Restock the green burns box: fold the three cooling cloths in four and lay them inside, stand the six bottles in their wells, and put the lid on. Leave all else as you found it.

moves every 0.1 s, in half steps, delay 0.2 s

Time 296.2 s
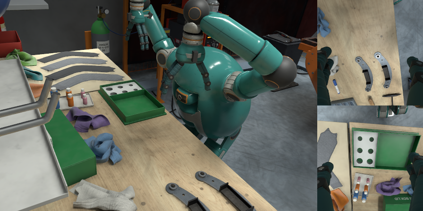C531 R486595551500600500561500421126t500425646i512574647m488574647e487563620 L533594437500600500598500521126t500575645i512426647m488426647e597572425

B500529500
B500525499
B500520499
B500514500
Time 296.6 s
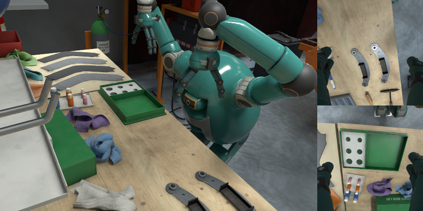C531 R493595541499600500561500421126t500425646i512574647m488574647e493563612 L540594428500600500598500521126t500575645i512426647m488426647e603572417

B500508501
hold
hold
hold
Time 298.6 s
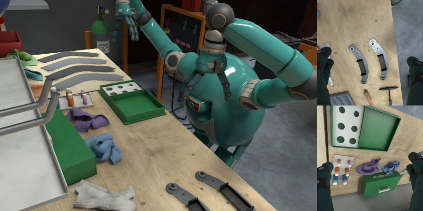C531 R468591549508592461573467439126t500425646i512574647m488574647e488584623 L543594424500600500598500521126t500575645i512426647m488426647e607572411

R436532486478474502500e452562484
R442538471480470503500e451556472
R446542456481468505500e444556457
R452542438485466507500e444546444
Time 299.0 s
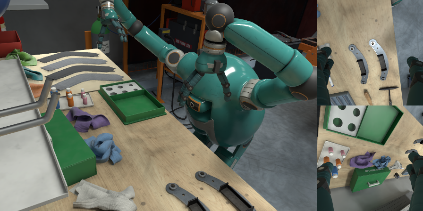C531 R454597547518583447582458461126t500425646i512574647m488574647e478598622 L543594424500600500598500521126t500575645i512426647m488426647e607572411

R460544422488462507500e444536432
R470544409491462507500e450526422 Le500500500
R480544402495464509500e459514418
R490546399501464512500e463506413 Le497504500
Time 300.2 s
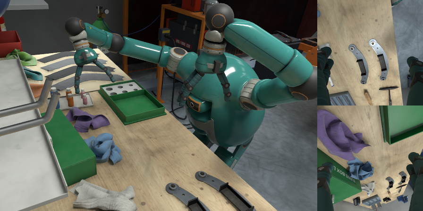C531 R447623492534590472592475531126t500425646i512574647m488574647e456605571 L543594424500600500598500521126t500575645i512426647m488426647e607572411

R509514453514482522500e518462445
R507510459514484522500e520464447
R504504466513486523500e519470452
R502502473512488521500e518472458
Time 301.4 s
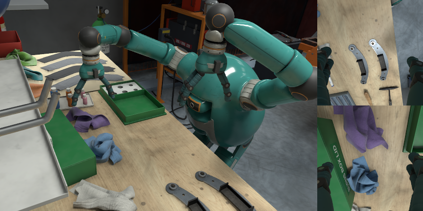C531 R449627473500600500585500553126t500425646i512574647m488574647e467587543 L543594424500600500598500521126t500575645i512426647m488426647e607572411

hold
R499502496t500502501i500498501m500498501
R501502489500496500500t500510503i500493502m500493502
R505504484500494500500t500505500i500495500m500495500
R505506481498494501500t500507499i500493499m500493499
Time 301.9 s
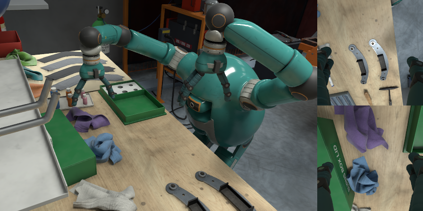C531 R449627472500600500585500553126t500425646i512574647m488574647e467587542 L543594424500600500598500521126t500575645i512426647m488426647e607572411

R507510477498492501500t500505500i500500499m500500499
R507510477500492500500t500512502i500491502m500491502
R507512477500492500500t500502499i500495499m500495499
R506514478500490500500t500506498i500490499m500490499
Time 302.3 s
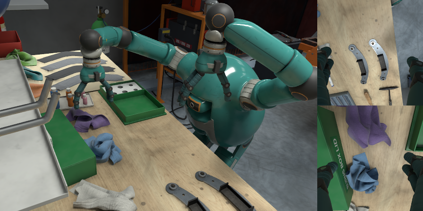C531 R450628468500600500582500558115t500434646i512566647m488566647e468588539 L543594424500600500598500521126t500575645i512426647m488426647e607572411

R504514479500490500500t500504498i500493499m500493499
R504514479500492500500t500507499i500490499m500490499
R505514481500492500500t500506500i500489500m500489500
R505516484500490500500t500507500i500489500m500489500
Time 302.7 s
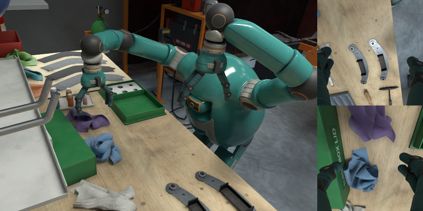C531 R452631463500600500577500563098t500442646i512557647m488557647e470590534 L543594424500600500598500521126t500575645i512426647m488426647e607572411

R502516486498492501500t500507500i500488500m500488500
R500516487498492501500t500507500i500488500m500488500
R501516489500490500500t500507500i500488500m500488500
R501518492500490500500t500508500i500488500m500488500
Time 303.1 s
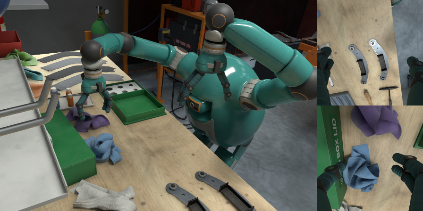C531 R453634459500600500573500568078t500449646i512545647m488545647e471592531 L543594424500600500598500521126t500575645i512426647m488426647e607572411

R499520493500492500500t500508500i500495500m500495500
R498520497500494500500t500509500i500495500m500495500
R498520497t500512500i500496500m500496500
R496520498t500503499i500497499m500497499
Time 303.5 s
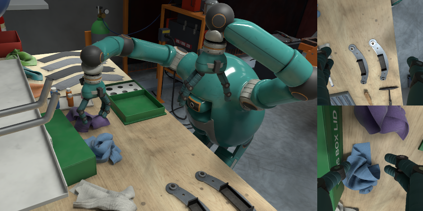C531 R453638457500600500568500573057t500458646i512532647m488532647e471594529 L543594424500600500598500521126t500575645i512426647m488426647e607572411

R499522498t500514497i500487497m500487497
R499524498t500504500i500499500m500499500
R497526500t500513498i500492499m500492499
R497528500t500499501i500505501m500505501
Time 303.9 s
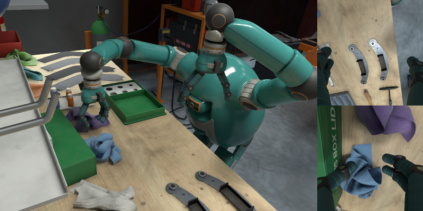C531 R452643457500600500567500574043t500467645i512527646m488527646e470596529 L543594424500600500598500521126t500575645i512426647m488426647e607572411

R499526498
R499524498i500505501m500505501
R499518498
R500512500
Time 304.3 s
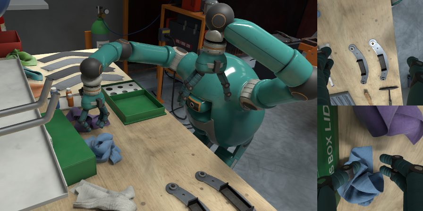C531 R452649457500600500568500574035t500473645i512526646m488526646e469599529 L543594424500600500598500521126t500575645i512426647m488426647e607572411

R500506500
hold
hold
hold
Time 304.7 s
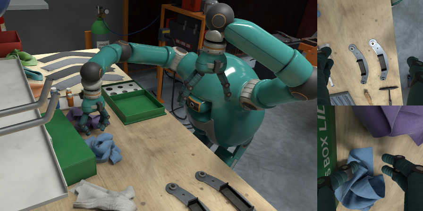C531 R452652456500600500568500574039t500471645i512528647m488528647e468600529 L543594424500600500598500521126t500575645i512426647m488426647e607572411

hold
R501506502
R501512502t500504499i500496499m500496499
R500514503t500502500i500498500m500498500
R500512503t500507499i500494499m500494499
R501512502t500501501i500498501m500498501
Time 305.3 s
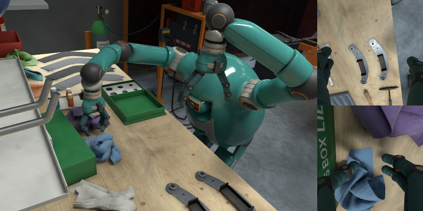C531 R452653457500600500568500574039t500472645i512528646m488528646e468601530 L543594424500600500598500521126t500575645i512426647m488426647e607572411

R501512502t500506499i500495499m500495499
R500512503t500500501i500499501m500499501
R500512503t500507499i500495499m500495499
R501508502t500498501i500501501m500501501
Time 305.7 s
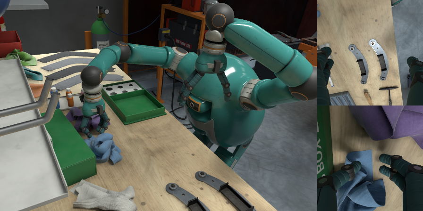C531 R452656457500600500568500574030t500476645i512523646m488523646e467602530 L543594424500600500598500521126t500575645i512426647m488426647e607572411

Ri500501500m500501500
hold
hold
hold
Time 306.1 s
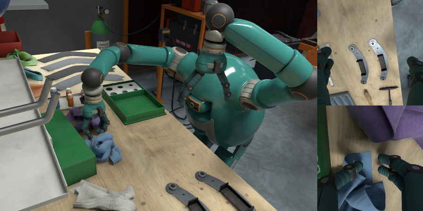C531 R452657457500600500568500574027t500478645i512522647m488522647e467603531 L543594424500600500598500521126t500575645i512426647m488426647e607572411

R500502500
R500506500
R500506500
R498506501
R500506500
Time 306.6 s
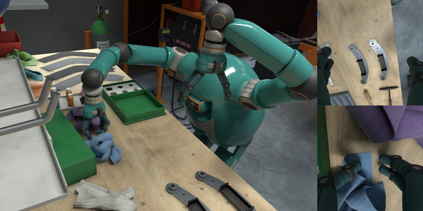C531 R452658457500600500568500574029t500476646i512523646m488523646e467603531 L543594424500600500598500521126t500575645i512426647m488426647e607572411

R500506500
R500506500
R500506500
R500500500
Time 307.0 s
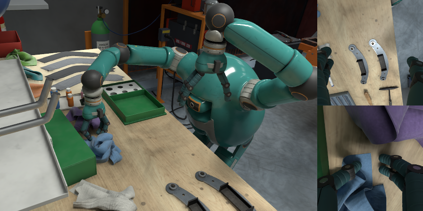C531 R452659457500600500568500574029t500476646i512523646m488523646e467604531 L543594424500600500598500521126t500575645i512426647m488426647e607572411

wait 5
Rt500499500
R500502500
R500504500
hold
R500504500
R500506500
hold
hold
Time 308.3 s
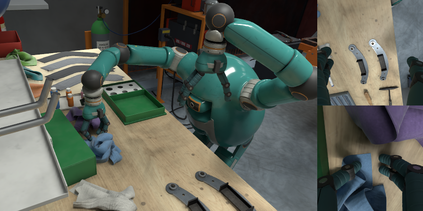C531 R452659457499600499568501574029t500476645i512523646m488523646e466604531 L543594424500600500598500521126t500575645i512426647m488426647e607572411

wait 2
R500506500502498499500
R500506500502498496500t500499501
R500506500504500495500
R502508499505500496500
R502508499505500496500
hold
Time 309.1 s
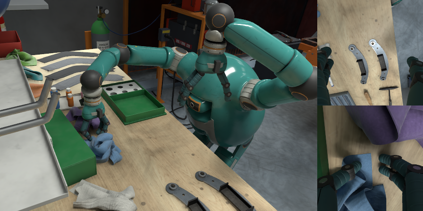C531 R452659457501600501567499574029t500476645i512523646m488523646e467604530 L543594424500600500598500521126t500575645i512426647m488426647e607572411

R500508500
hold
R502506499t500498501
hold
